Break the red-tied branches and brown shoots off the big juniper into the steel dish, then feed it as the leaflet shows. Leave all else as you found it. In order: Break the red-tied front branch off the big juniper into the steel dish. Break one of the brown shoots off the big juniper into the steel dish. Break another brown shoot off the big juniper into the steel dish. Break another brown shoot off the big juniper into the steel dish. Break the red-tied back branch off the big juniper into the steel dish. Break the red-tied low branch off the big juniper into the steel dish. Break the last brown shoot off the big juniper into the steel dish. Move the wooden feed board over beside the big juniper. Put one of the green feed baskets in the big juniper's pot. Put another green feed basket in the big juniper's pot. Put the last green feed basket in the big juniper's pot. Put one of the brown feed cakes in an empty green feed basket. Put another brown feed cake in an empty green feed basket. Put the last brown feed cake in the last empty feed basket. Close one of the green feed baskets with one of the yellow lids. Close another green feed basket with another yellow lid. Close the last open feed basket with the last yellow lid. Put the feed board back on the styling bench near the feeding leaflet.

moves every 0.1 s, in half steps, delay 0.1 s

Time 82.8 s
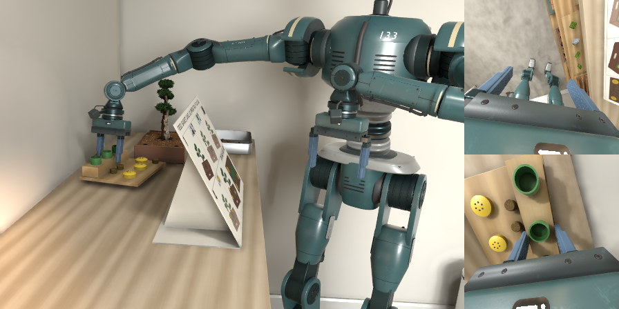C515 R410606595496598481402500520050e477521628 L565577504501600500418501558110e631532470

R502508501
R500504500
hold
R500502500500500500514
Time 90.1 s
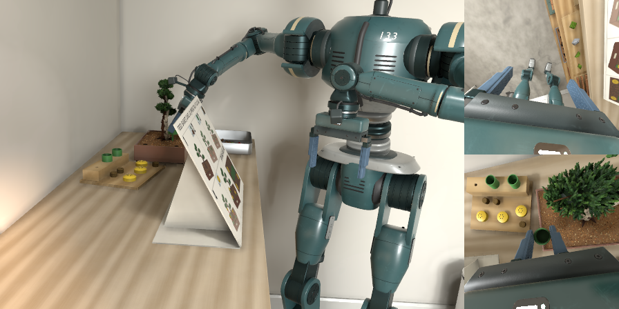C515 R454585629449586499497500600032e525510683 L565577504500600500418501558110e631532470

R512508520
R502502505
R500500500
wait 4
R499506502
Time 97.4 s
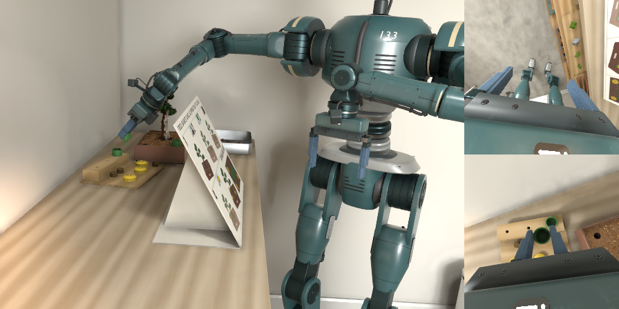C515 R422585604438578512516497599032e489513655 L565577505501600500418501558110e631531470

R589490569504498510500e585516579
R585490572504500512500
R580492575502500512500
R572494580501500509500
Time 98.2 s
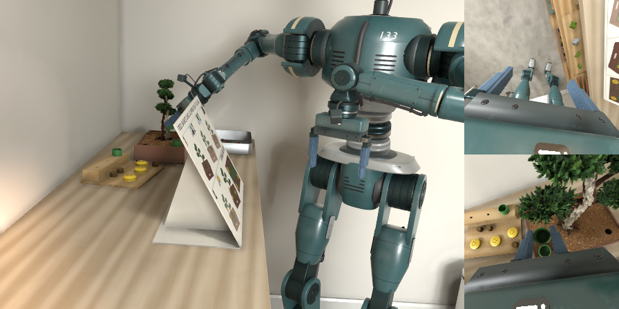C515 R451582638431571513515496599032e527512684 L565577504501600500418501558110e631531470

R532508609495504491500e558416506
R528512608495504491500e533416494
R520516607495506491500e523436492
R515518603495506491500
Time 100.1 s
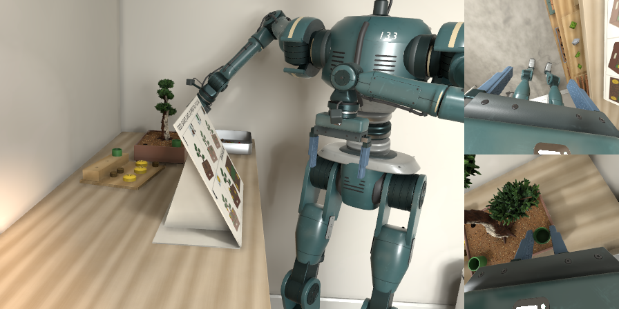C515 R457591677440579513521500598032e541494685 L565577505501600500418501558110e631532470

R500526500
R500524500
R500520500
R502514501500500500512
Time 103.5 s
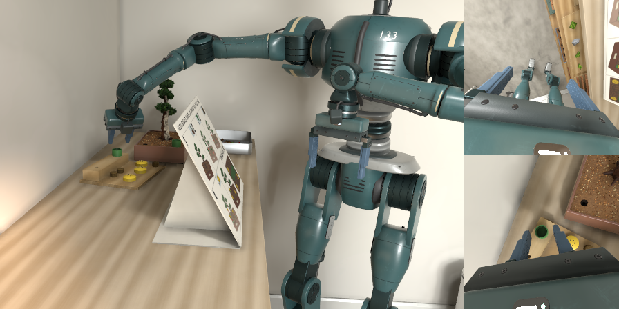C515 R413592609471579554588500548044e476516627 L565577504501600500418501558110e631531470

R499500502
hold
hold
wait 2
R498506506
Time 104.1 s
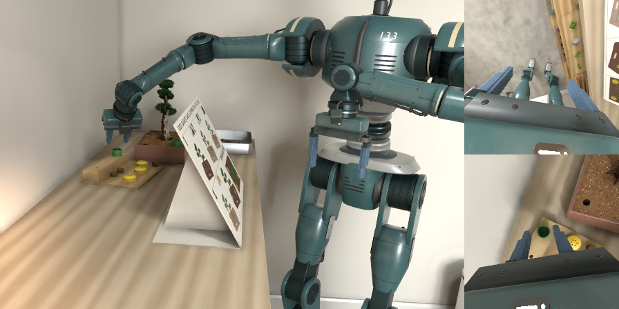C515 R413592609471579554588500548044e476516628 L565577504500600500418501558110e631531470

R496514509
R497524514
R496530516
R496532511
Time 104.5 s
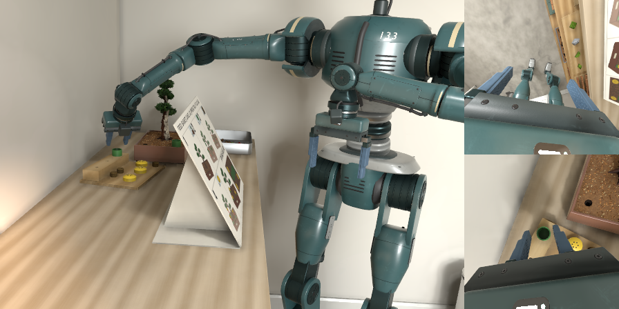C515 R412595610471579554588500548044e476517627 L565577504501600500418501558110e631532470

R498528506
R499522502
R499514502
hold
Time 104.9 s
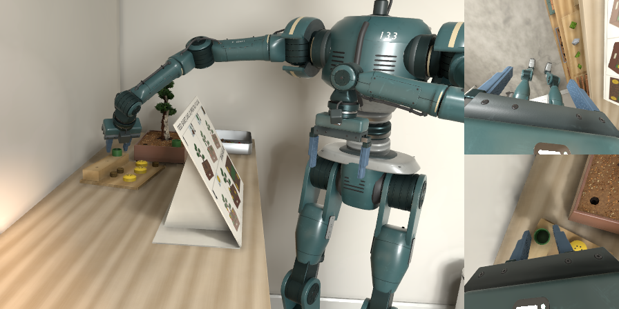C515 R412601612471579554588500548044e476520626 L565577504501600500418501558110e631532470

R501502498
hold
R500500500500500500485
hold
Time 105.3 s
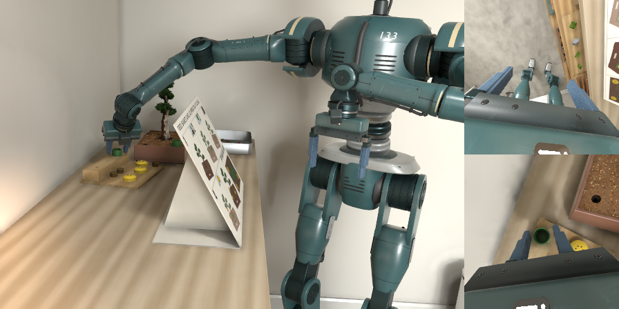C515 R412601612471579554588500548044e476520625 L565577504501600500418501558110e631532470

hold
hold
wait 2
R500486500
R500470500
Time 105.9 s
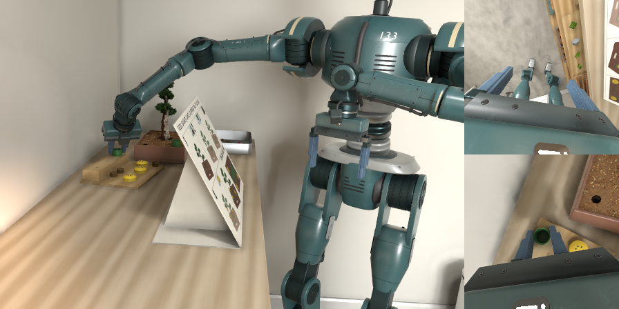C515 R412601612471579554588500548032e476520625 L565577504501600500418501558110e631532470

R500448500
R503436503500504500500
R510438508500512500500
R518452516500520500500
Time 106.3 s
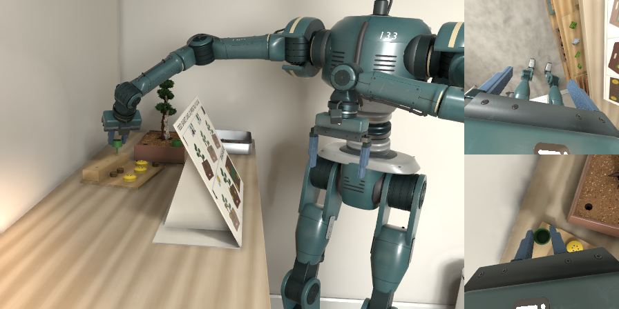C515 R412592612471579554588500547032e477517629 L565577504501600500418501558110e631532470

R527470524500530500500
R533482530500536500500
R536488534500540500500
R534492533500542500500e502492507
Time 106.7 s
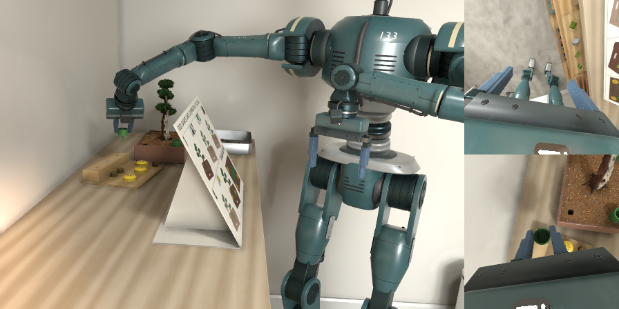C515 R418584618484579559597500526032e478515634 L565577504501600500418501558110e631532470

R534498535501542498500
R529502535501540498500
R530508538501540498500
R528510537500540500500
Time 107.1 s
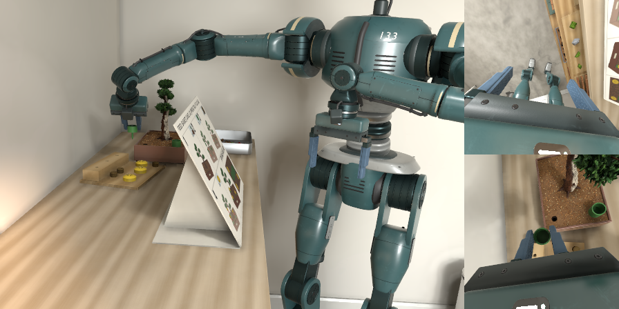C515 R424584624500579561600500500032e478514635 L565577504501600500418501558110e631532470

R527512536502540501500
R525510534500538500500
R519508527500530500500
R514504519500520500500
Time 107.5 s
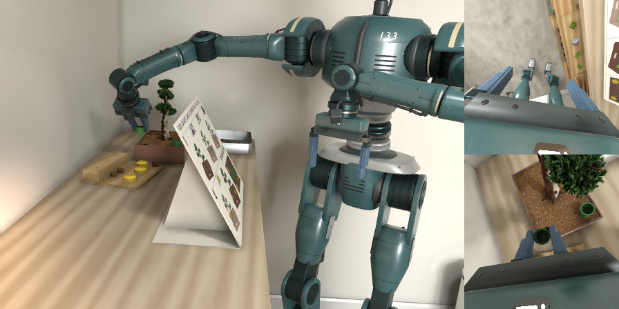C515 R429586632517579559596500472032e479515636 L565577504500600500418501558110e631532470

R507504509500510500500
R503502503
R500500500
hold
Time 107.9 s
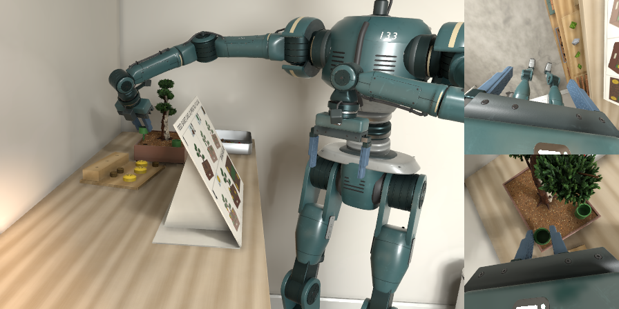C515 R431587634523579557593500463032e479516637 L565577504501600500418501558110e631532470

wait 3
R503506503
R505512504
R508522507
R506526507
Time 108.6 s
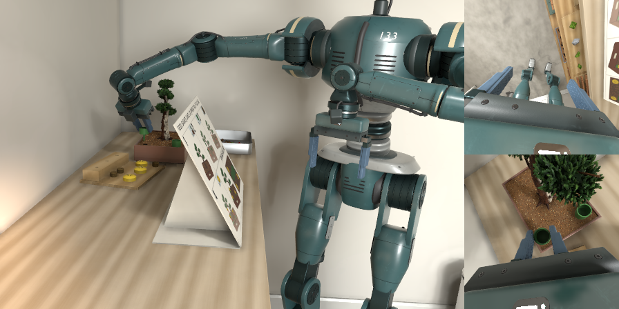C515 R431588635523579557593500463032e479516637 L565577504501600500418501558110e631532470

R504528506
R502528501
R500528500
R500526500
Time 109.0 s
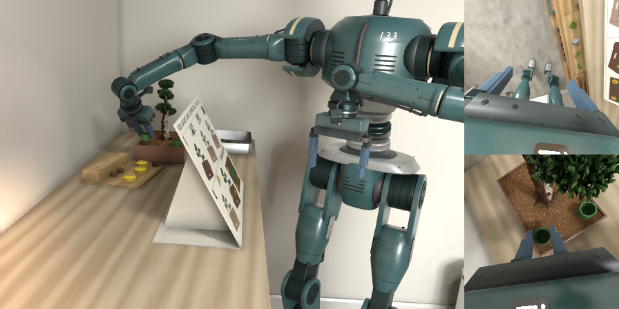C515 R432593636523579557593500463032e479517636 L565577504501600500418501558110e631532470

R500520500
R500512500500500500512
R499506497
hold
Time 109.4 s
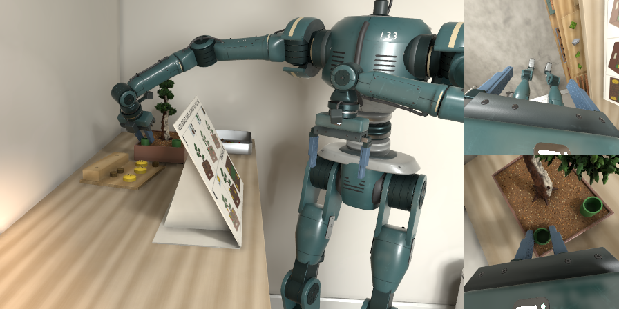C515 R432597636523579557593500463039e479519634 L565577504500600500418501558110e631532470

R496504500
hold
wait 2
R495492502
R496482500
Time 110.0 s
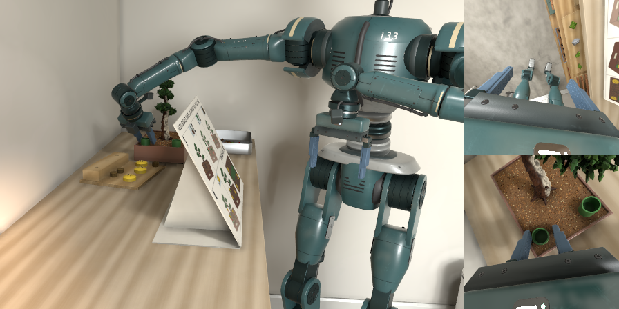C515 R433597636523578558593500463043e479519634 L565577504500600500418500558110e631532470

R496472494498492499500
R495474485496484499488
R494486478494474498500
R492500471493468497500
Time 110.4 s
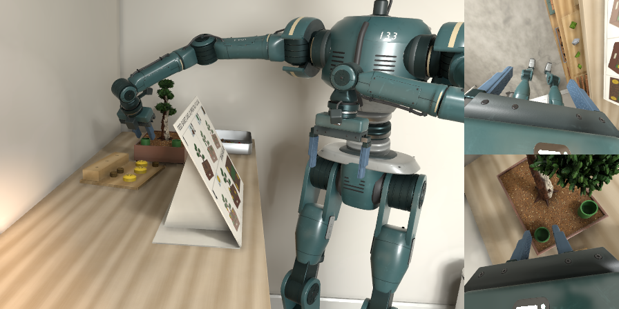C515 R432593634519579558595499470034e479517637 L565577504500600500418501558110e631532470

R492508467491464494500
R492508467491464494500
R492508467491462494500
R492510467491462494500e498492499
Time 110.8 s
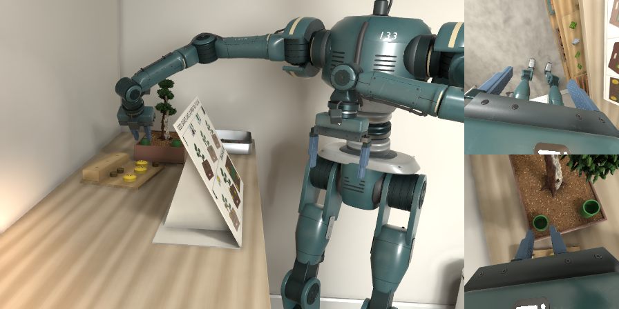C515 R430594628509582557600494492032e479517638 L565577504501600500418501558110e631532470

R492510467493464495500
R490508466493464497500
R490508466493462497500
R490508466494462500500
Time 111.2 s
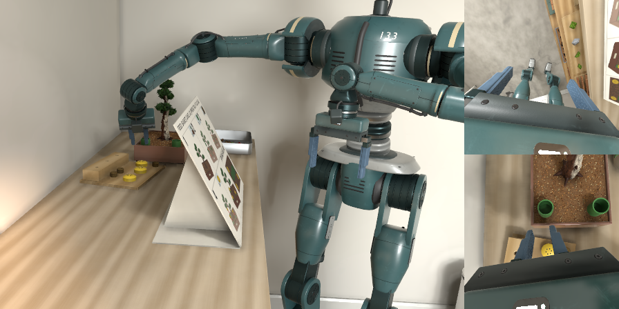C515 R429596621497585553598491519032e479516637 L565577504501600500418501558110e631532470

R492506465496464500500
R491504464497464501500
R491504464497462503500
R491506464497462503500
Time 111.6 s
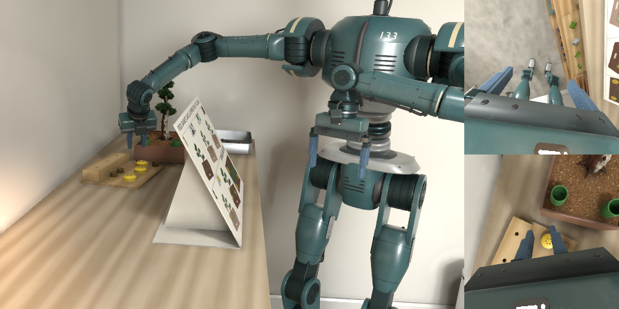C515 R427597613484586548589492545032e480515638 L565577504501600500418501558110e631532470

R490506466499462504500
R491506464499462502500
R491504462497462501500
R491504462497462503500
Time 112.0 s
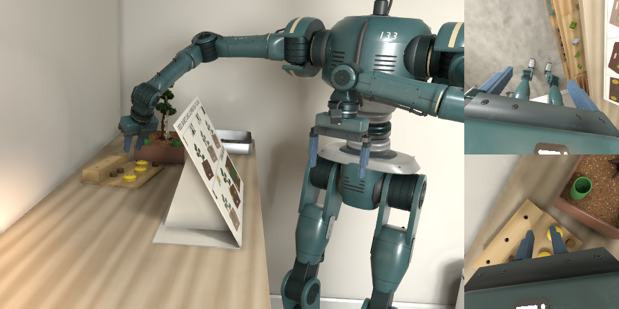C515 R425598606470587540573494568032e480516638 L565577504501600500418501558110e631532470

R491504462497462503500
R491504462497462503500
R491504462497464501500
R491506462497464501500
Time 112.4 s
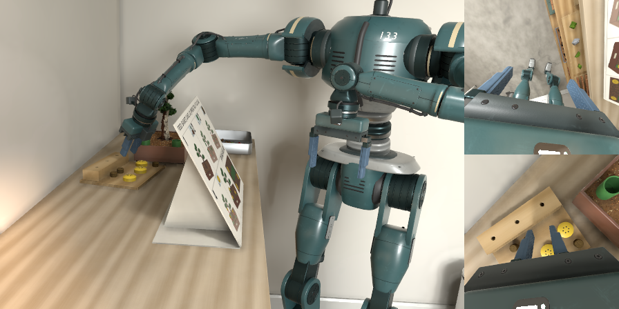C515 R423599598459587528552497585032e480516639 L565577504501600500418501558110e631532470

R492506460497462503500
R495504464497464503500
R496502473497472501500
R497502481499482502500
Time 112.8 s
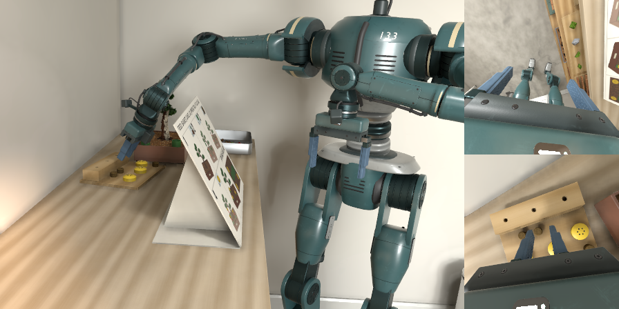C515 R422600590452587515528499596032e480516639 L565577504501600500418501558110e631532470

hold
R499500497500498500500
R500500500
hold
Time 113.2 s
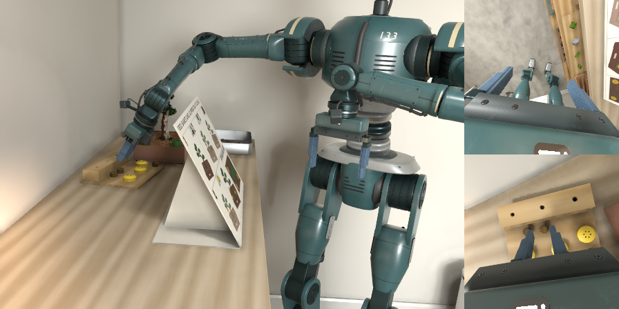C515 R422600588451586510520500598032e480516639 L565577504501600500418501558110e631532470

hold
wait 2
R494510504
R489520506e496498490
R486532507
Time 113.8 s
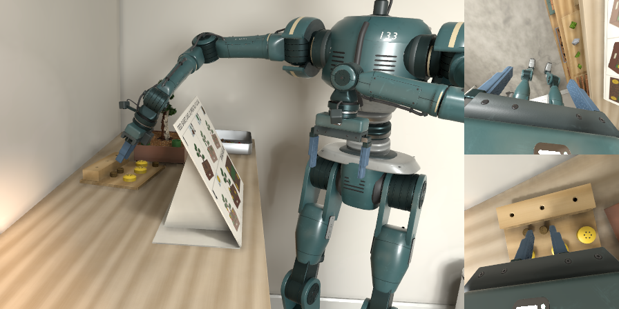C515 R421601588451587511520500598032e480516639 L565577504500600500418501558110e631532470

R485536505
R491532505
R497522501
hold
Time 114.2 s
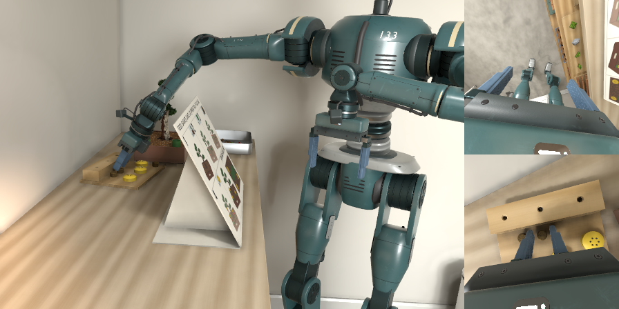C515 R419608589451587511520500598032e479518635 L565577504501600500418501558110e631531470

hold
hold
R498500499500500500486
hold
R500500500
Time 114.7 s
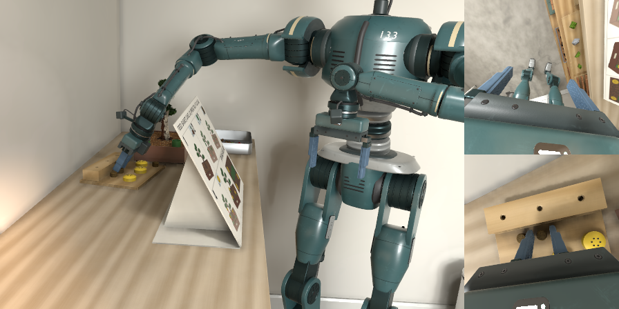C515 R419609589451587511520500598030e479518635 L565577504501600500418501558110e631531470

hold
hold
hold
R503488503501498498500
R509474510501496496500
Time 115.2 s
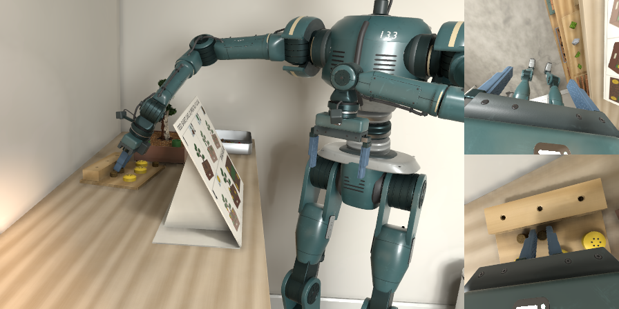C515 R419609589451587511520500598020e479518635 L565577504501600500418501558110e631531470

R526458526505490493500
R546448546508486490500
R563444559511486494500
R570444567512488498500
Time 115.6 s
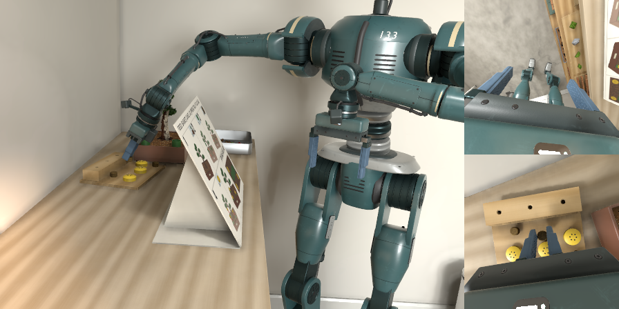C515 R425599596455588511513495599020e482515644 L565577504501600500418501558110e631531470

R577450571511490504500
R576454573507494509500e575486588
R577464578503498510500e588488588
R573474583498498506500e602488585
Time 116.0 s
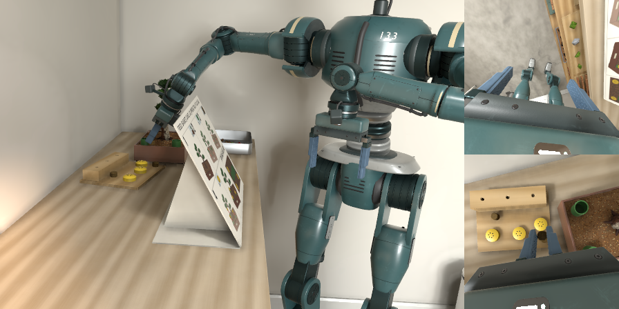C515 R441589611450586513507489599020e495510663 L565577504501600500418501558110e631532470

R567488587491498501500
R561502584486496499500
R548506569486494497500
R533504547490496498500
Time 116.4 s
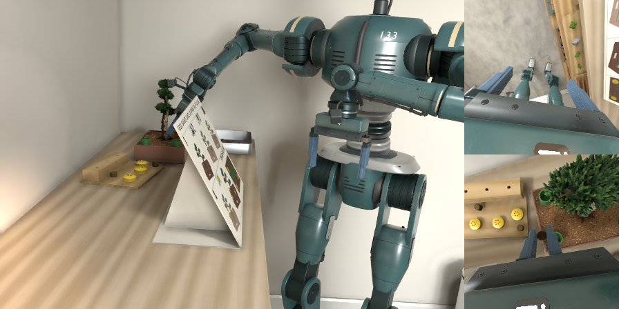C515 R454587629449586506505496600020e517507679 L565577505501600500418501558110e631531470

R515502523494498500500
hold
hold
hold
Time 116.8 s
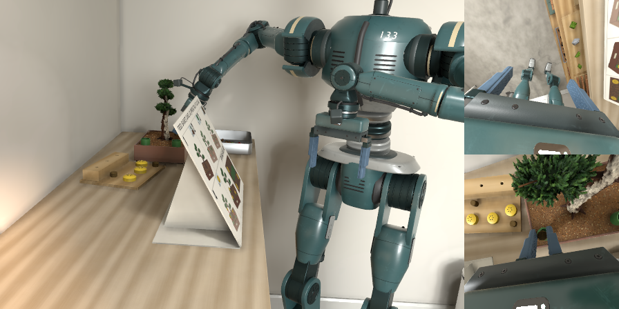C515 R457587633450586501503500600020e526504683 L565577504501600500418501558110e631531470

R500500500
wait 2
R499506502
R497510501
R497516501
R497520501
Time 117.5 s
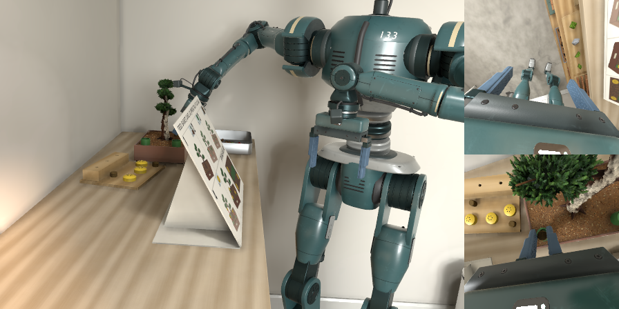C515 R456588633450586502503500600020e526504683 L565577504500600500418501558110e631531470

R497520501
R497518501501500498500
R500512500
R500508500
